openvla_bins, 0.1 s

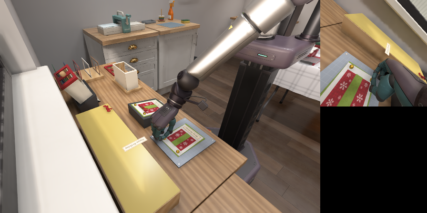R 14 121 626, 0 80 60, -80 35 -48, 0, tips 17 39 107, 19 51 108, 6 43 74, -10 40 66, -21 39 59. Base. Camera 486, 0 -80 -60

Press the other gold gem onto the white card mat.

128 129 129 128 128 128 1 128 125 127 128 128 128 128 128 128 128 128 128 128 128 128 128 128 128
